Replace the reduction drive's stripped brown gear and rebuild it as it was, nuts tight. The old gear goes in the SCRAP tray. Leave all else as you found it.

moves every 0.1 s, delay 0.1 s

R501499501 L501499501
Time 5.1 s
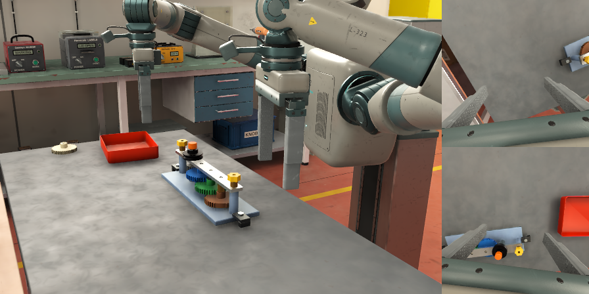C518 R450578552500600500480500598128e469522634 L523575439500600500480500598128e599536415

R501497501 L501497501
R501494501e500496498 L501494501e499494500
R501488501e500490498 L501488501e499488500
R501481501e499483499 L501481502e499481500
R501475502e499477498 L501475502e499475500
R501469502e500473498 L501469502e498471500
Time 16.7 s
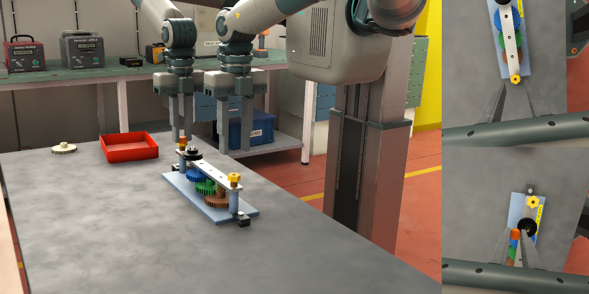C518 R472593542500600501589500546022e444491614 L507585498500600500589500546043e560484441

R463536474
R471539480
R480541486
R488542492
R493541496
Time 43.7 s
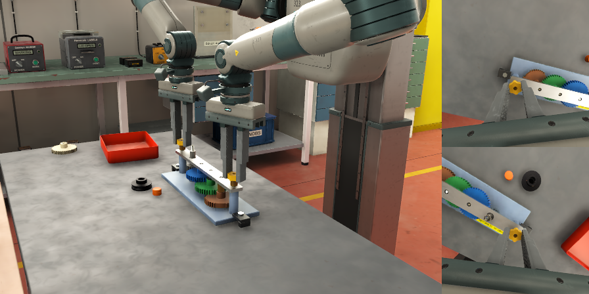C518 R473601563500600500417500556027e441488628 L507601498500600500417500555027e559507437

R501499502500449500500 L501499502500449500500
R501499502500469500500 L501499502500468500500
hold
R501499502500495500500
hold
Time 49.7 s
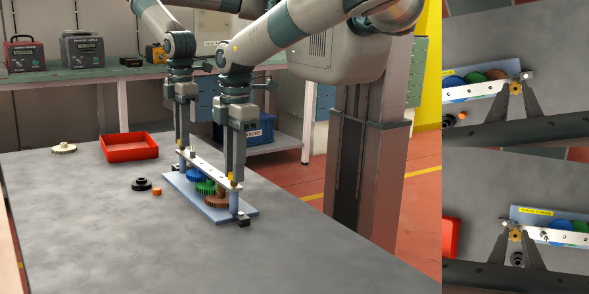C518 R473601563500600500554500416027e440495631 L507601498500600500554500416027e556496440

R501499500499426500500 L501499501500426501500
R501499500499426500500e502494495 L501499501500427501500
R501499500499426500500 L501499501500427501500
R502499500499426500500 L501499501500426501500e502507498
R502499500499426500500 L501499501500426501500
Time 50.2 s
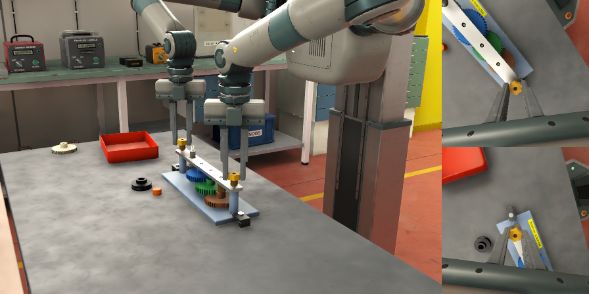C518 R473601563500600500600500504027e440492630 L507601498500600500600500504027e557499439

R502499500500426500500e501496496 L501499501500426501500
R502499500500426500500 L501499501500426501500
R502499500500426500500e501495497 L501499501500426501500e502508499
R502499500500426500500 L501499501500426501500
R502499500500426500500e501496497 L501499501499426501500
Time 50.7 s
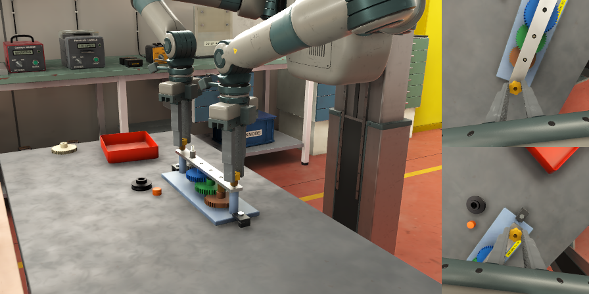C518 R473601563500600500547500588027e441490629 L507601498501600500546500589027e558502438

R502499500500427500500 L501499501499427501500
R502499501500427500500e501496497 L501499501499427501500e500507499
R502499501500426500500 L501499502500427501500
R502499501500426500500e501496497 L502499502500426501500
R502499501500426500500 L502499502500426500500
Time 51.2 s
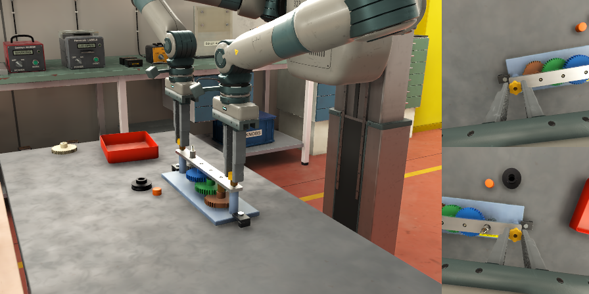C518 R473601563500600500447500585027e441488628 L507601498500600500447500585027e559505438

R502499501500429500500e501497497 L501499502500429500500e500507501
R502499501500435500500 L501499502500435500500
R502499501500449500500 L501499502500449501500
R502499501500469500500 L501499502500469501500
hold
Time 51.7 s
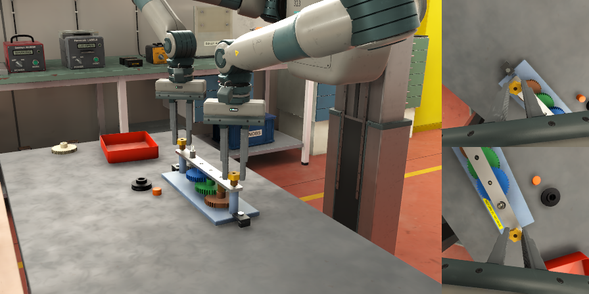C518 R473601563500600500400500506027e442487627 L507600498500600500400500506027e560508437

hold
hold
hold
R502499501500500500510 L501499502500500500510
hold
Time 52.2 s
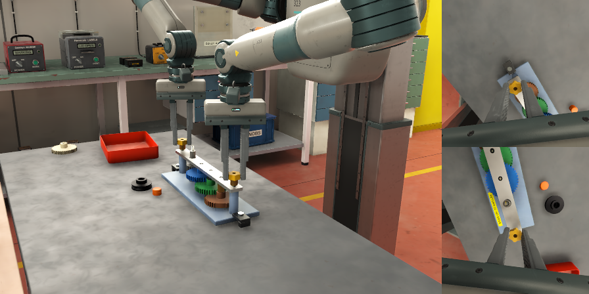C518 R473601563500600500400500493027e442487627 L507600498500600500400500493027e560509437

hold
hold
R500500501500504500500 L500499501500504501500
R500500501500518500500e500499500 L500499501500518500500
R500499501500536500500 L501499501500536500500e499495500
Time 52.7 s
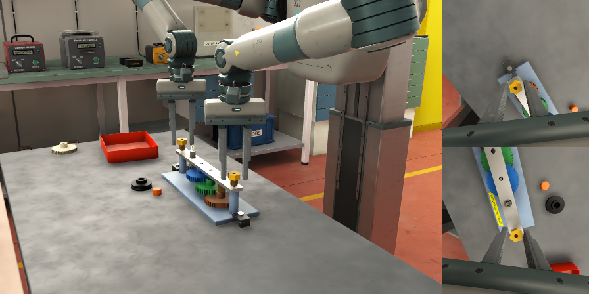C518 R473601563500600500400500494037e442487627 L507600498500600500400500493037e560509437

R500499501500553500500 L501499501500553500500
R501499501500564500500 L501499501500564500500e496491502
R501499501500570500500 L500499501500570500500
R501499501500573500500e499504501 L500499501499573500500
R501500501500574500500 L501500500499574500500e497493502
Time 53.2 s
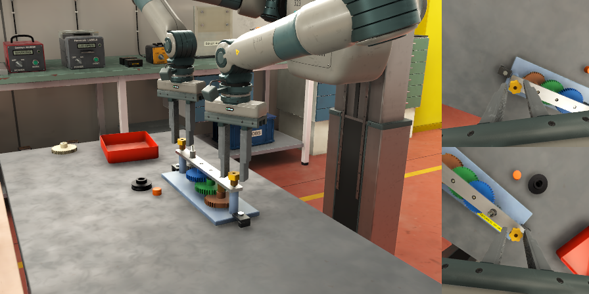C518 R473600563500600500420500560037e441487627 L507600498500600500420500560037e559506437

R501500501499574500500 L501499501499574500500
R501499501499574500500e498505505 L501498501500574499500
R500499501500574500500 L501498501500573499500
R500499501500573500500 L500499501499573499500
R501500501500573500500e498507502 L501500501499574500500e495492503
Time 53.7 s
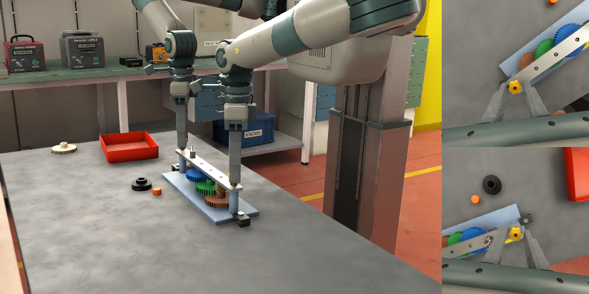C518 R473600563500600500512500599037e441489628 L507600498500600500511500599037e559503438

R501500501499574500500 L500500501500574500500
R501499501499574500500e499505502 L501499501500574500500
R501499501500574500500 L501499501500573499500
R501499501500573500500e499505501 L500498501499574500500
R501500501500574500500 L500499500499574500500
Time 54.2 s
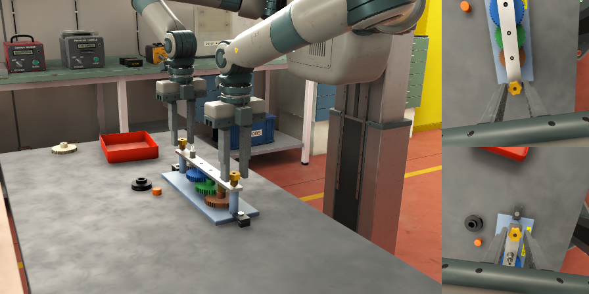C518 R473601563500600500592500540037e440491629 L507601498500600500592500540037e557500439

R500500500500574500500e499506502 L501499500500574500500e496492503
R500499501499574500500 L501499501500574500500
R500499501500574500500e499505502 L501499501500573500500
R501499501500573500500 L501499501499573500500
R501499501500573500500 L501499501499574500500
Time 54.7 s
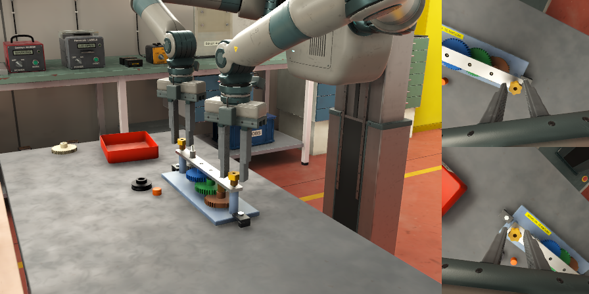C518 R473601563500600500580500440037e440494631 L507601498500600500581500441037e556497439

R501500501500574500500e499507502 L500499501500574499500e494492504
R501500501500573500500 L500499501500573499500
R501499501500568500500 L500499501500568500500
R501499501500560500500e499505501 L501499501500560500500e497494503
R501499501500541500500 L501499501500541500500
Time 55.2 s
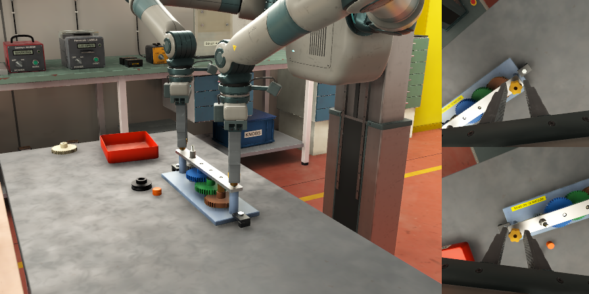C518 R473601563500600500491500400037e439496632 L507601498500600500491500400037e555494441

R501499501500522500500 L501499501500522500500
hold
hold
hold
hold
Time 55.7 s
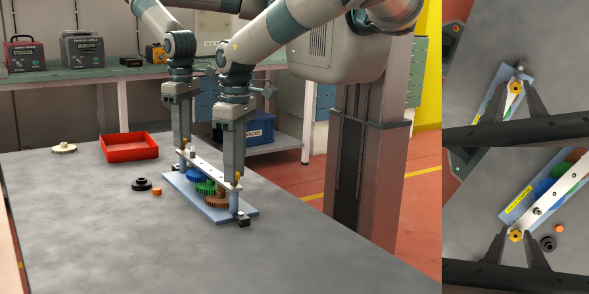C518 R473601563500600500456500410037e439497632 L507601498500600500456500410037e555492441

R501499500500500500463 L501499501500500500463
hold
R501500501 L501499501
hold
R501499501500491500500 L501499501500491500500
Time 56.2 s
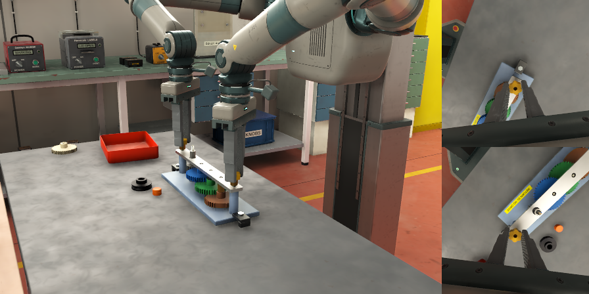C518 R473601563500600500456500410027e439497632 L507601498500600500456500410027e555492441

R501499501500474500500 L501499501500474500500
R501499501500455500500e501497497 L501499501500455500500
R501499501500440500500 L501498501500440500500e500504499
R501499501500432501500 L501498501500432500500
R501499501500428500500 L501498501500428501500
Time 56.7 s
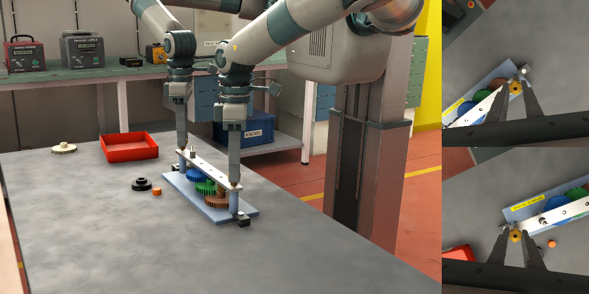C518 R473601563500600500505500400027e440496632 L507601498500600500505500400027e555494440

R501498501500427500500e501495497 L501498501500427501500
R501498501499427500500 L501498501500426501500e501507499
R501498501499426500500 L501498501500426501500
R501498500499426500500e502494496 L501498501500426501500
R501498500500426500500 L501497501500426501500
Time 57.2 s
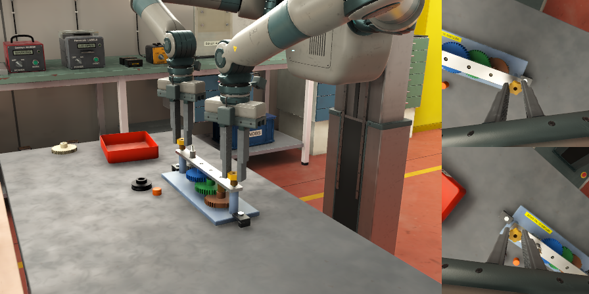C518 R473601563500600500588500453027e440493631 L507601498500600500589500454027e556496440

R501498500500426500500 L501497501500427501500e503508498
R501498500499427500500e501495499 L501497501500427501500
R501497500499427500500 L501497501500426501500
R501497500499426500500 L501497501500426501500e501504499
R501497500500426500500 L501497501500426501500
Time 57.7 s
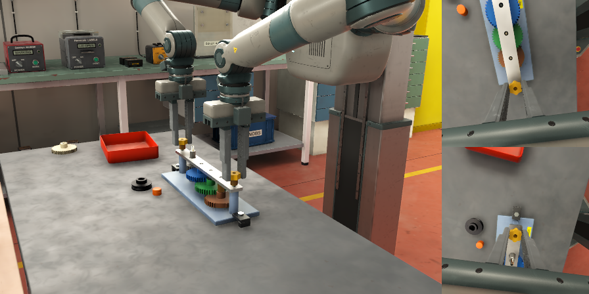C518 R472601563500600500585500553027e441491630 L507600498500600500585500553027e557500439

R501497500500426500500e501496498 L501496501500426501500
R502497500500426500500 L501496501499426501500
R502497500500426500500e502495497 L502496501499426501500e500507498
R502496500500426500500 L502496501499426501500e500506500
R502496500500426500500 L502496502500427501500e502505499
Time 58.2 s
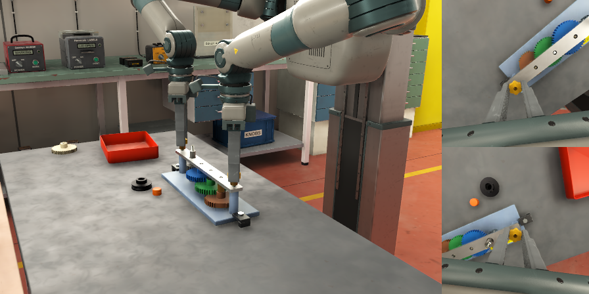C518 R472600563500600500497500600027e441489629 L507600498500600500496500600027e559503438

R502496500500426500500 L501496502500427501500e500506500
R502496500500427500500 L501496502500427500500e501507499
R502496500500427500500 L501496502500426500500e502507498
R502496501500429500500 L501495502500429501500e500506500
R502496501500434500500e501496497 L501495502500434501500e501505499
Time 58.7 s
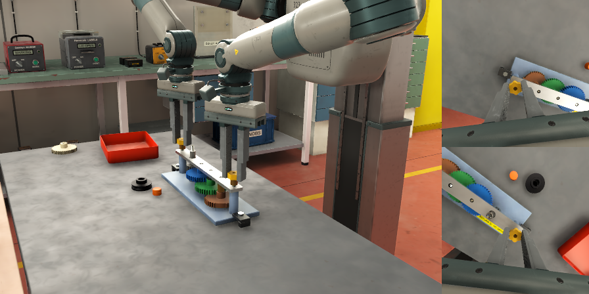C518 R473600563500600500412500548027e442488628 L507600498500600500412500547027e559506437

R501498501500449500500 L501498501500448500500
R501500501500469500500 L501501501501468500500
hold
hold
hold
